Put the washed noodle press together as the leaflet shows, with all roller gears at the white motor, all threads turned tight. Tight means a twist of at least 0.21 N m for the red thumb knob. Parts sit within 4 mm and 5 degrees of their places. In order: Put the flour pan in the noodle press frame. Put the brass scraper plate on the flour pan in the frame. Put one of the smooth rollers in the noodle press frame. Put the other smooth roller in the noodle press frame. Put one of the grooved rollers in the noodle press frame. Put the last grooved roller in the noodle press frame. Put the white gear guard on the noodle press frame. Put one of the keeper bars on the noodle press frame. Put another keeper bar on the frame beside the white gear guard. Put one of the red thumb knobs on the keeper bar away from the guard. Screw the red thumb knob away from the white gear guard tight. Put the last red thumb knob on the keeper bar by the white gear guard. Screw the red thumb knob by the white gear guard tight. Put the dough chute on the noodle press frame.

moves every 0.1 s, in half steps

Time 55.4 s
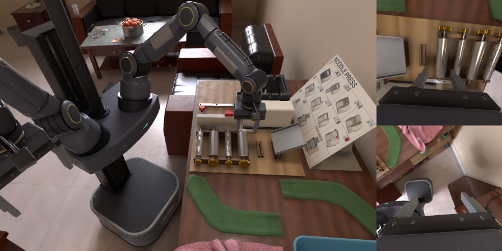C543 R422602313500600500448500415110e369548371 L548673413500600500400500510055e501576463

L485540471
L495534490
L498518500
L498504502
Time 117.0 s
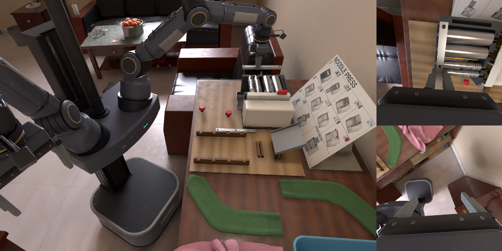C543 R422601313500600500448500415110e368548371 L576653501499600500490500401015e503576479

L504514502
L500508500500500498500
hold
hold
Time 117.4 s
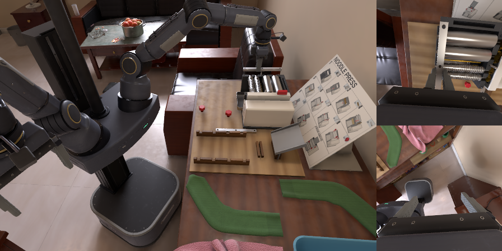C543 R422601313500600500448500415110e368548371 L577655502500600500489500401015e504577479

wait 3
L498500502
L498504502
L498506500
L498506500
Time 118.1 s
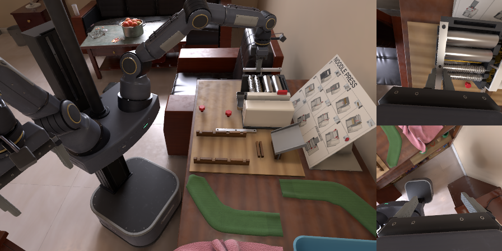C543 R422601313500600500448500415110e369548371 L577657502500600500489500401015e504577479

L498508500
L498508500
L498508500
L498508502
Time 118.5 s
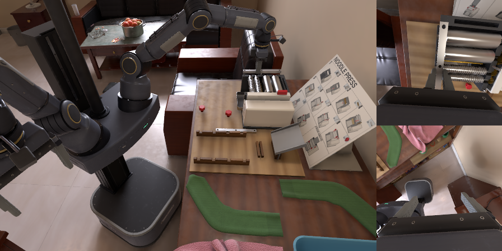C543 R422601313500600500448500415110e369548371 L577659502500600500489500401015e505578479

L498508502
L498508500
L498508500
L498508500
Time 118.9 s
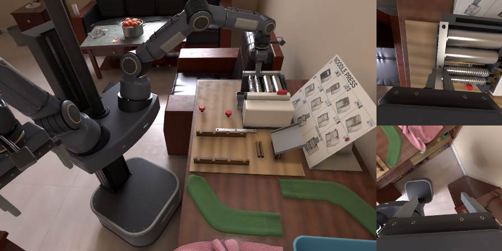C543 R422601313500600500448500415110e369548371 L577661502500600500489500401015e505579479

L498508500
L498508500
L498508500
L498504500
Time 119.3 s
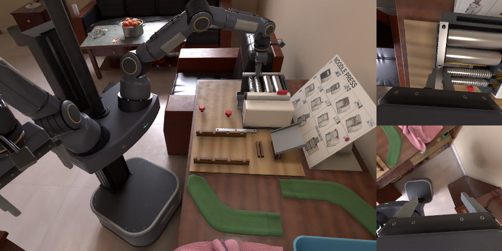C543 R422601313500600500448500415110e369548371 L577663502500600500489500401015e506580479

L498498500
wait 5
L498498500500500500511
hold
hold
hold
hold
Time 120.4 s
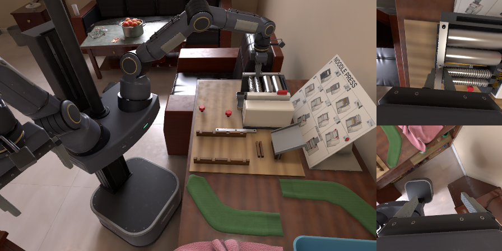C543 R422601313500600500448500415110e369548371 L577663502500600500489500401026e506580479

hold
L498494502
L496474500
L491456493
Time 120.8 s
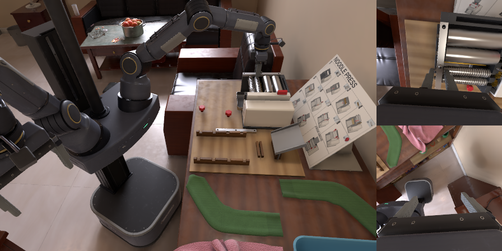C543 R422601313500600500448500415110e369548371 L577661502500600500489500401026e505579479

L478458478
L462472459500500500512
L442486439
L429496422
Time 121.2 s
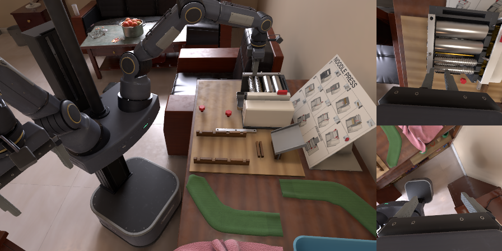C543 R422601313500600500448500415110e369548371 L571655495500600500489500401026e497569475

L424506416
L422518415e446462461
L422530417e454472460
L427538422500498500500e463480465
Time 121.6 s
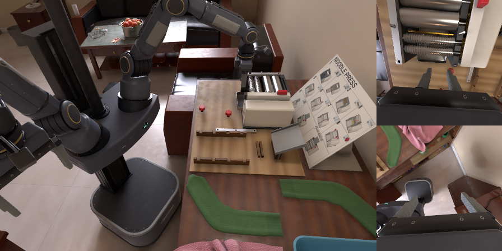C543 R422602313500600500448500415110e369548371 L553658475501600500489500401038e485560467

L429546424e471488464
L429550424e475494462
L429552422e478500460
L429552422e480504456
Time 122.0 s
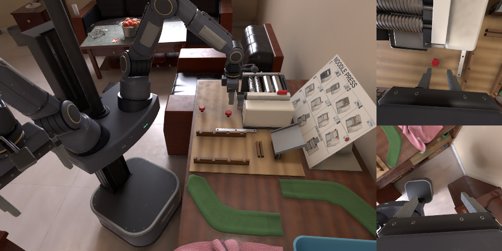C543 R422602313500600500448500415110e369548371 L539668460501600500490500401038e479558459

L431550426e482506453
L433548428e484510453
L442546439498498502500e490514457
L456544454
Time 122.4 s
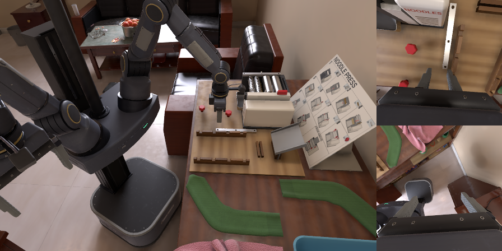C543 R421602313500600500448500415110e369548371 L524680442500600500490500400038e475560448

L474540474
L489532491
L498518500
hold
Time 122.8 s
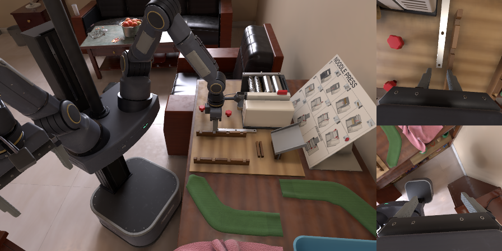C543 R422602313500600500448500415110e369548371 L520687439500600500491500400038e477563445

hold
L498498502500500500484
hold
hold
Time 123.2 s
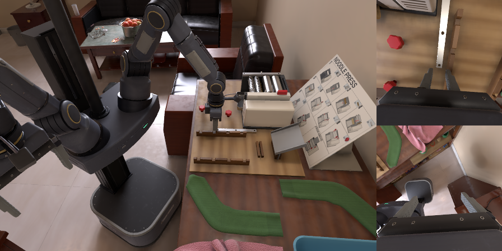C543 R421602313500600500448500415110e369548371 L520687439500600500491500400024e477563445

hold
L500502502
L500510502500502498500
L500516502
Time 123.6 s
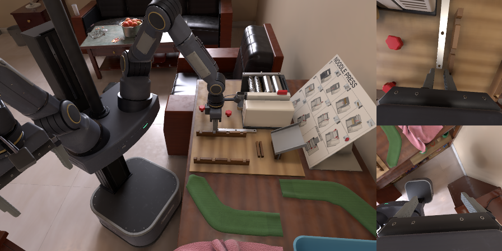C543 R421602313500600500448500415110e369548371 L520689439500600500490500401022e478564445

L500520502
L500520502
L500520502
L498516502
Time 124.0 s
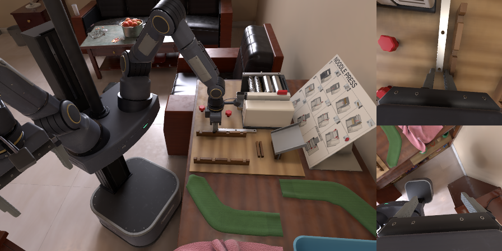C543 R422602313500600500448500415110e369548371 L520693439500600500490500401022e481567443

L498510502
hold
hold
L500498502500500500484
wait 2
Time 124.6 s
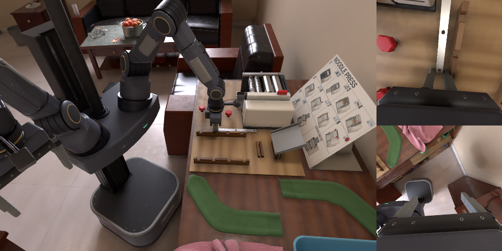C543 R422602313500600500448500415110e369548371 L521694439500600500490500400022e482567443

hold
hold
hold
L498496502
L498480502
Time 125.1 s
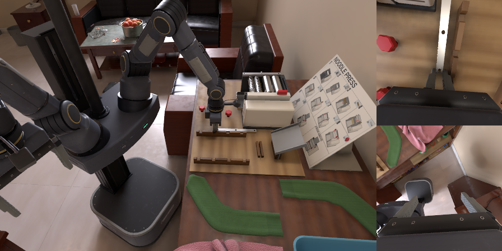C543 R422602313500600500448500415110e369548371 L520694439500600500490500401015e481567443

L498466502
L498460502
L500464500
L500478502
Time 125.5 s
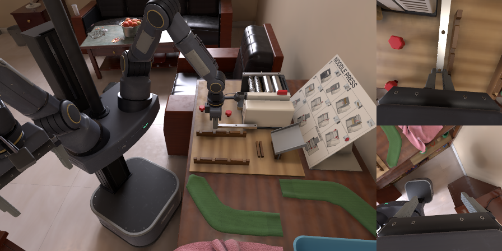C543 R421602313500600500448500415110e369548371 L520686439500600500490500400015e477563445

L500492502
hold
hold
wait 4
L500474502
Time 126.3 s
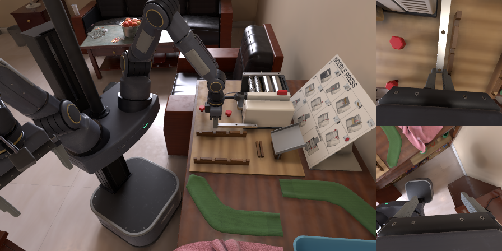C543 R422602313500600500448500415110e369548371 L520686439500600500490500400015e476562446

L500446502
L500418500
L500400502
L507394507500502500500e449462537
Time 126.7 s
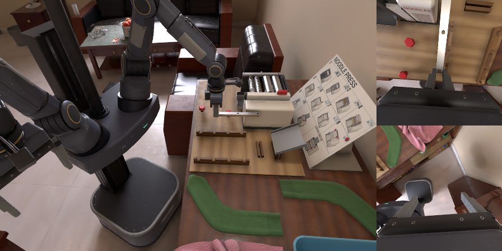C543 R421602313500600500448500415110e369548371 L521666439500600500490500401015e467554452

L515398515e461472538
L533412529e485482535
L550432542e509494529
L569458556e534506519
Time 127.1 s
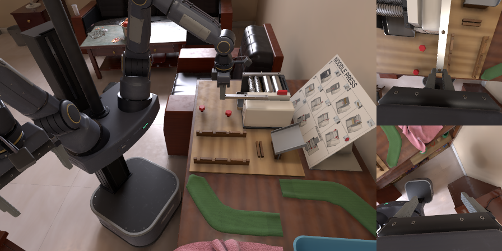C543 R421602313500600500448500415110e369548371 L529649446500600500489500401015e463550460

L582478565e551518512
L587490571e561526509
L582498567e563530506
L572512560
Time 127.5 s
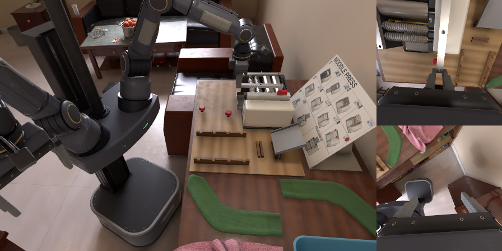C543 R422602313500600500448500415110e369548371 L546647458500600500489500401015e475555462

L561526549
L537534531
L517532515
L505522506
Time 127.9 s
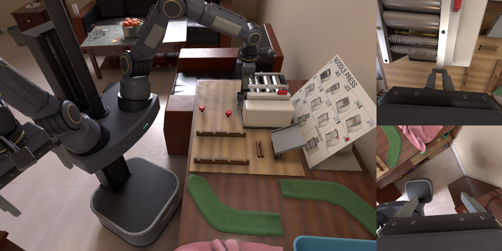C543 R422601313500600500448500415110e369548371 L555655466500600500489500401015e485561462

L498510502
L498502500
hold
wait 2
L498500500
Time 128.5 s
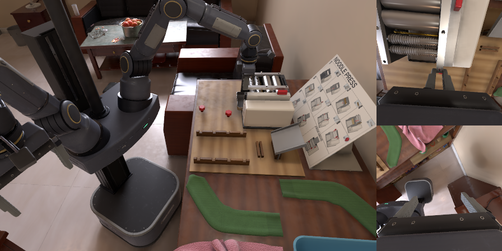C543 R422602313500600500448500415110e369548371 L555656466500600500489500401015e485561462

L496502500
L496504500
L498506500
L500508502
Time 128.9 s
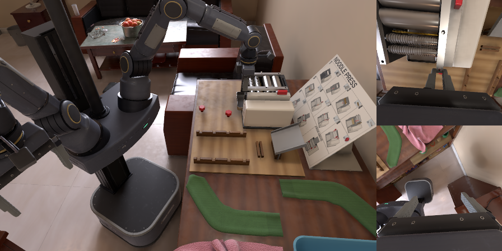C543 R422602313500600500448500415110e369548371 L555657466500600500489500401015e485562462

L500508502
L498508502
L498508502
L498508502
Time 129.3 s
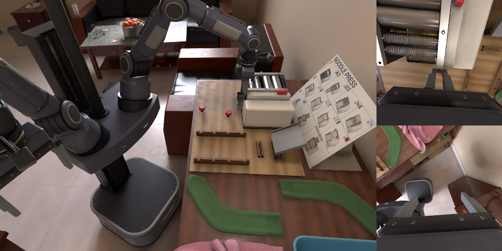C543 R422602313500600500448500415110e369548371 L555659466500600500489500401015e486562462

L498508500
L500508500
L500508502
L498508502
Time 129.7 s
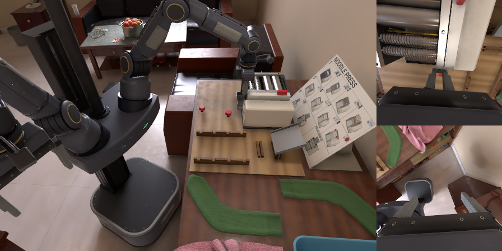C543 R422602313500600500448500415110e369548371 L555661466500600500489500401015e487563461

L498508500
L498508500
L498506500
L498498502
hold
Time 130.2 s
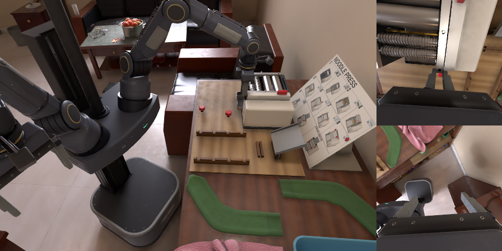C543 R422602313500600500448500415110e369548371 L555663466500600500489500401015e488564461

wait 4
L498498500500500500510
L498498500500500500509
hold
hold
hold
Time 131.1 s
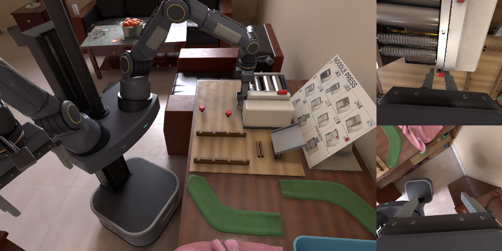C543 R422601313500600500448500415110e369548371 L555663466500600500489500401025e488564461

L498482502
L496460502
L486464499500492500500
L476484498500480500528
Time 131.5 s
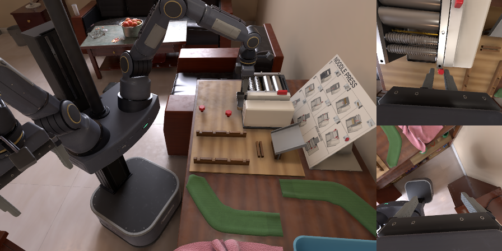C543 R422601313500600500448500415110e369548371 L554657466500600500491500400024e485561462

L468508497500460500500
L466526497500440500500
L466536497500428500500
L470536499500424500500e494512460
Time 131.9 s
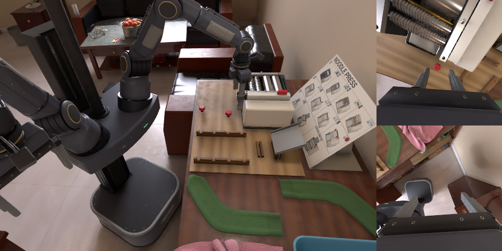C543 R422602313500600500448500415110e369548371 L547662465500600500532500405052e481560458

L474536498500422500500e498516456
L476534498500424500500e500518460
L476536498498424500500e501520462
L478540498498424500500
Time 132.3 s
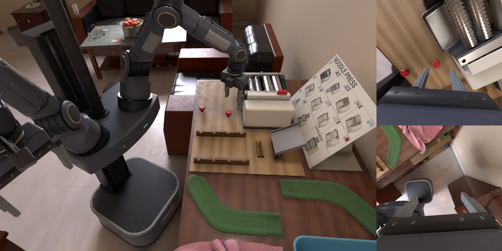C543 R422602313500600500448500415110e369548371 L541670464500600500579500439052e481564449

L482544500500426500500
L484550501500426500500
L490548501500444500500
L494542501500474500500
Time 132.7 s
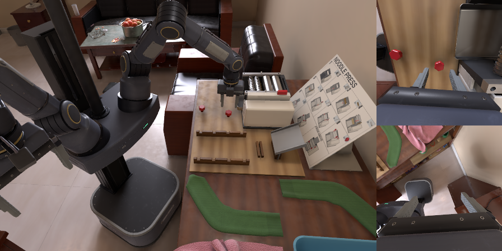C543 R422602313500600500448500415110e369548371 L538679464500600500598500482052e484570442

L498528500500492500500
L498510502
hold
hold
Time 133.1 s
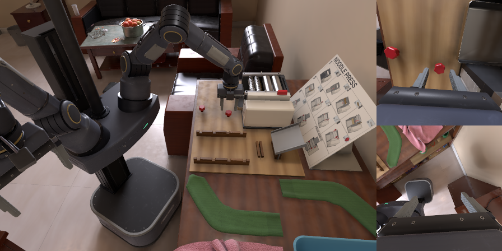C543 R422602313500600500448500415110e369548371 L538684464500600500599500489052e485572441

L500508500
L500520500
L500524502
L500522502
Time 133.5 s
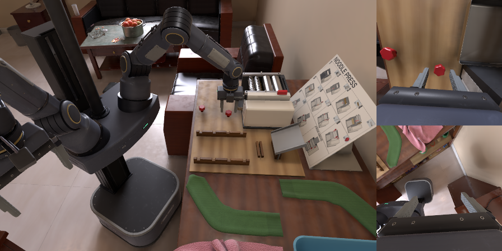C543 R422602313500600500448500415110e369548371 L538688464500600500599500489052e487574441

L498520502
L498518500
L498510500
hold
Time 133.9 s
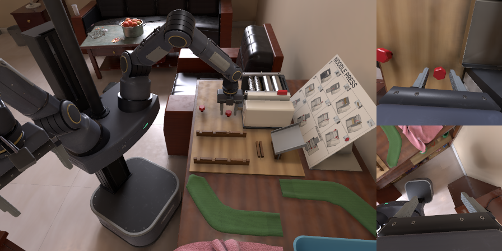C543 R422602313500600500448500415110e369548371 L538691464500600500599500489052e489576441

hold
L500500502500500500465
hold
hold
L498498500
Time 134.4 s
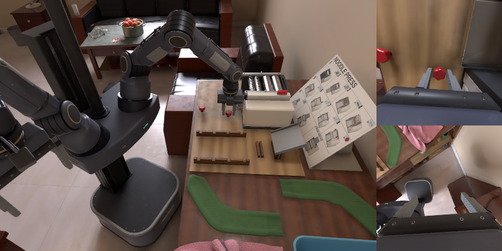C543 R422602313500600500448500415110e369548371 L538692464500600500599500489030e489577441

hold
hold
L498490502
L498476502
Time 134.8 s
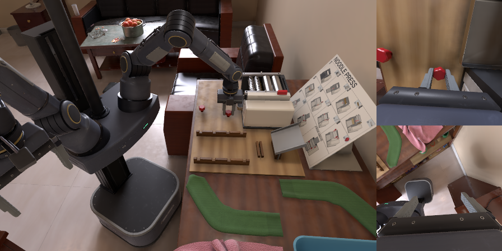C543 R422602313500600500448500415110e369548371 L538691464500600500599500489029e489576441

L500466502
L498466500
L498474500e486490495
L498488502e493498495
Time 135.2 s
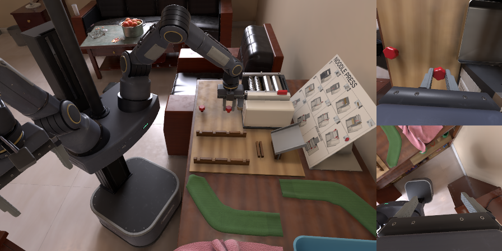C543 R421602313500600500448500415110e369548371 L538684464500600500599500489029e485572441

Le500502496
hold
hold
L500472502500492498500
